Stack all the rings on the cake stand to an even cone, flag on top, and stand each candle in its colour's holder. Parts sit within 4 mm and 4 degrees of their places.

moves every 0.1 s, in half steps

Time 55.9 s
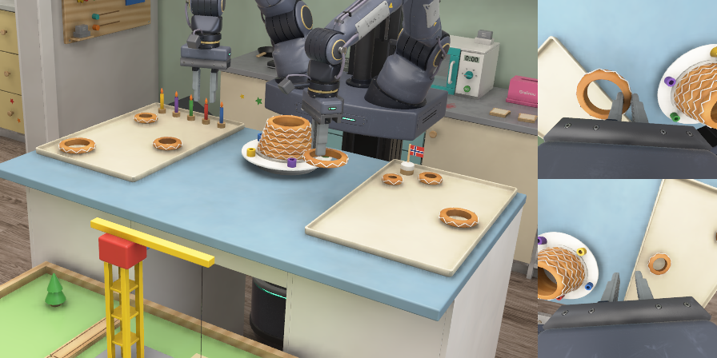C522 R467634702499600493402500517027e478543776 L535643653500600499468501595014e588550700

R391522505494500503500 L465452590502502500500
R393526503494500503500 L467458594
R393528503494500501500 L469472600500502500500
R390530501494500501500 L470488606
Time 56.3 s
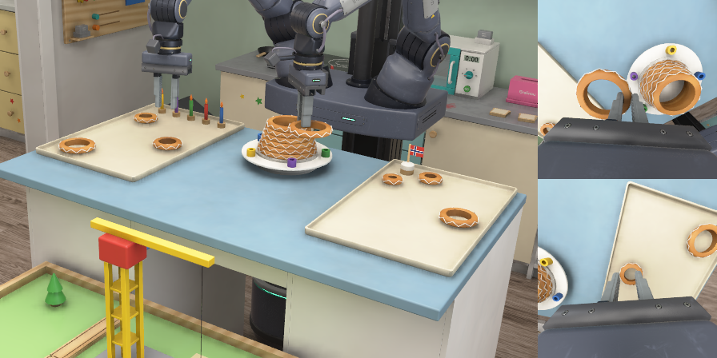C522 R444640702498599489402500517027e470550776 L527635672500600499469501595014e588542710

R389532497492500502500 L471502610
R395532494 L474506607
R395536494494502503500 L475508599502502500500
R395538492494502503500 L478508586
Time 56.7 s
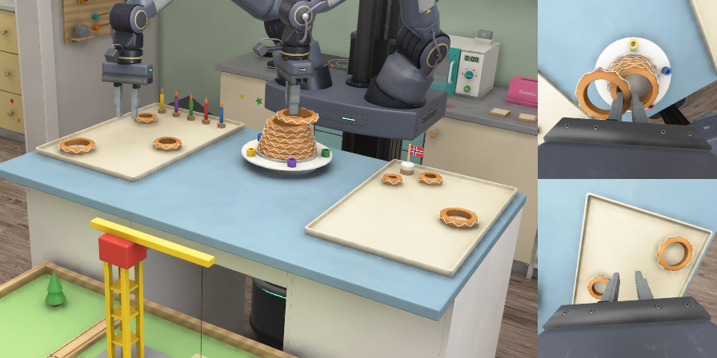C522 R421647701498599485402500518027e461562773 L521636694500600500470501595014e585537717

R407538492494500503500 L484508562
R423538493 L490506545e491500506
R446534494 L495504527
R469526496498500500500 L498502513
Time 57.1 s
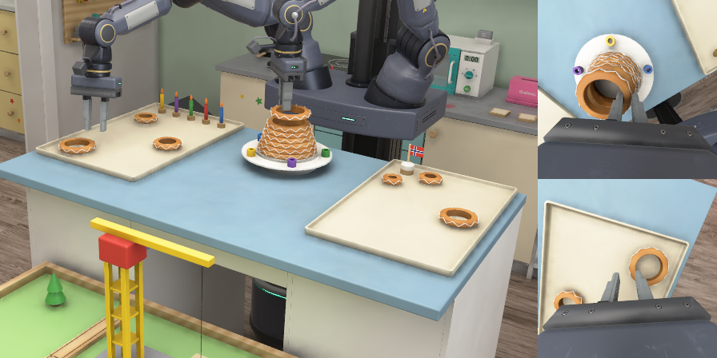C522 R404656700497599483402500517027e455579768 L518638705501600500470500595014e583537720

R485518499
R496510501 L502500502
R502504500
hold
